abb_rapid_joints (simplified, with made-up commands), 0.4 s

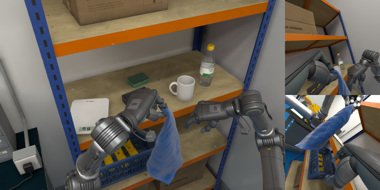R joints 68 58 121 92 -96 9, 539 -251 948, 37 11 -92, 47 83 29, 31, tips 18 22 148, 18 90 149, 7 52 88, -12 48 79, -26 46 71. L joints 94 16 110 59 -98 50, 508 -73 1146, 17 -70 -70, -61 48 -63, 0, tips 18 -44 149, 20 -61 149, 7 -53 75, -12 -51 66, -26 -50 60. Torso joints 325. Camera -6 252 1682, 71 -34 -62, -45 -89 -2
T_ROB_R: MoveAbsJ [67.5,58.5,121.3,92.0,-96.4,8.7], v10, fine, tool0;
T_ROB_R: g_MoveTo 31.1;
T_ROB_R: Set_thumb [18.1,21.9,148.3];
T_ROB_R: Set_index [18.1,89.7,149.3];
T_ROB_R: Set_middle [7.5,51.7,88.5];
T_ROB_R: Set_ring [-11.6,47.9,78.5];
T_ROB_R: Set_little [-25.7,46.4,70.9];
T_ROB_L: MoveAbsJ [94.2,16.3,110.3,59.2,-97.8,50.1], v10, fine, tool0;
T_ROB_L: g_MoveTo 0.0;
T_ROB_L: Set_thumb [18.1,-43.8,148.8];
T_ROB_L: Set_index [19.7,-61.2,149.5];
T_ROB_L: Set_middle [7.3,-53.5,74.7];
T_ROB_L: Set_ring [-11.8,-51.2,66.5];
T_ROB_L: Set_little [-26.2,-49.6,60.2];
Set_torso [325.0];

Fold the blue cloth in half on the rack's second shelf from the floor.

T_ROB_R: g_MoveTo 30.9;
T_ROB_R: Set_thumb [17.9,21.7,148.4];
T_ROB_R: Set_index [17.8,90.0,148.9];
T_ROB_R: Set_middle [7.5,51.6,88.9];
T_ROB_R: Set_ring [-11.7,47.3,78.0];
T_ROB_R: Set_little [-25.5,46.7,70.7];
T_ROB_L: Set_thumb [18.8,-57.8,144.7];
T_ROB_L: Set_index [21.7,-49.4,145.7];
T_ROB_L: Set_middle [7.2,-53.2,75.3];
T_ROB_L: Set_ring [-12.0,-51.5,66.2];
T_ROB_L: Set_little [-25.7,-49.6,60.1];
